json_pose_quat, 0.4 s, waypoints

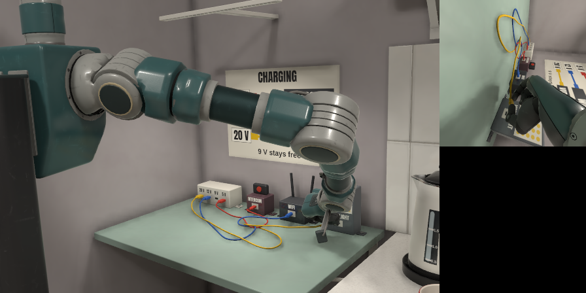R 551 -443 44, 73 -27 -62, 36 93 2, 2, tips 17 34 106, 18 57 108, 7 44 66, -10 42 59, -22 41 53. Base. Camera -595 -589 455, 92 36 -17, 36 -93 -5
{"arm": {"position": [0.551, -0.443, 0.044], "rotation": [0.428, 0.169, 0.885, -0.073], "gripper": 0.002, "thumb": [0.017, 0.034, 0.106], "index": [0.018, 0.057, 0.108], "middle": [0.007, 0.044, 0.066], "ring": [-0.010, 0.042, 0.059], "little": [-0.022, 0.041, 0.053]}, "base": [0.000, 0.000, 0.000]}

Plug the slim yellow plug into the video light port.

{"arm": {"position": [0.560, -0.448, 0.044], "rotation": [0.426, 0.152, 0.889, -0.069], "gripper": 0.001, "thumb": [0.017, 0.036, 0.105], "index": [0.019, 0.053, 0.106], "ring": [-0.010, 0.042, 0.057], "little": [-0.021, 0.040, 0.054]}}
